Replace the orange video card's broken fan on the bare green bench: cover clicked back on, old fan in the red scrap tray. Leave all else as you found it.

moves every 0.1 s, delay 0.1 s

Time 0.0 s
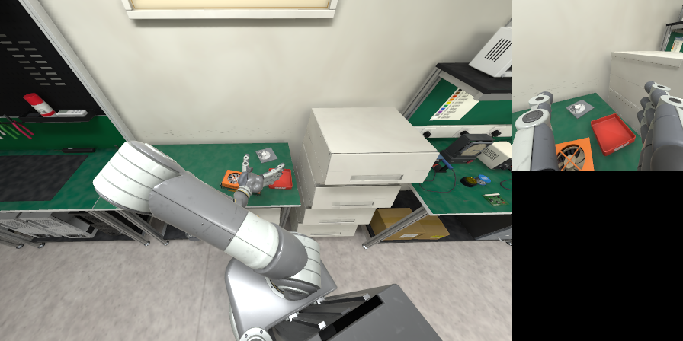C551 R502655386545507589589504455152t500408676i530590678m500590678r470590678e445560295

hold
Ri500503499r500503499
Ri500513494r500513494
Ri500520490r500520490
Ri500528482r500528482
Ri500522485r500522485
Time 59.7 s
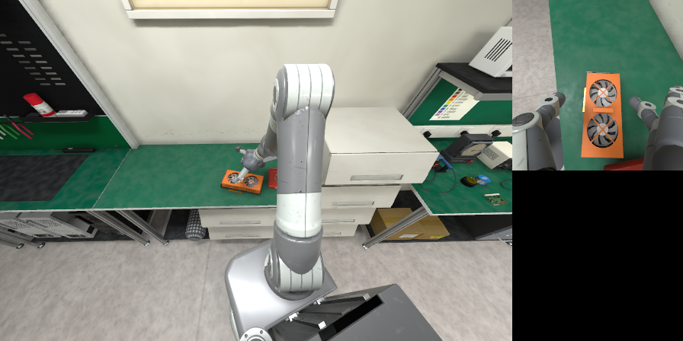C551 R471678396442580514524500597115t500430676i530621660m500568678r470623658e515542331

hold
hold
hold
hold
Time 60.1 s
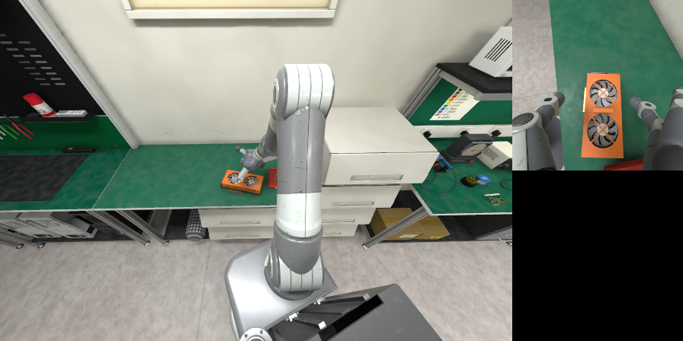C551 R471678396441580514524500597116t500429676i530624657m500568678r470624657e515542331

hold
hold
hold
hold
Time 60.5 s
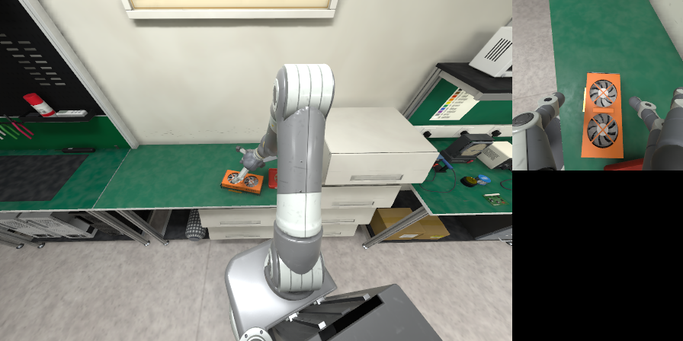C551 R471679396441580514524500597116t500429676i530625657m500568678r470624657e515542331

hold
hold
hold
hold
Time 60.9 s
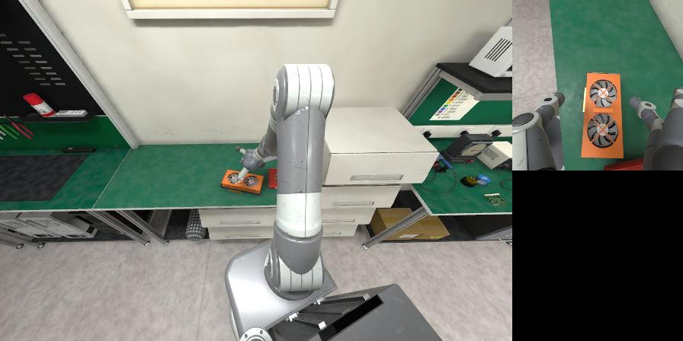C551 R471679396441580514524500597116t500429676i530625657m500568678r470624657e515542331

done
